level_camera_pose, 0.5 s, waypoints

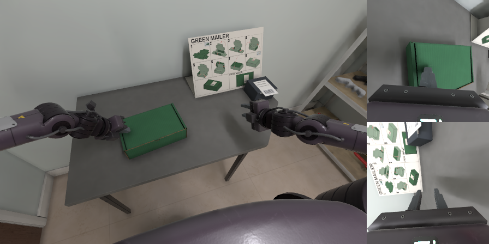R 259 522 458, -22 59 78, 20 81 -56, 32. L -235 559 383, 30 83 48, 87 -44 21, 0. Base. Head -17 53. Camera 650, 0 80 60, 100 0 0
R565630364478559578520581444032 L441640346530583548587456521000 B500500500 E500500

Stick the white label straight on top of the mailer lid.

R600636381479537591512593465032 L441641346530583547587456522001
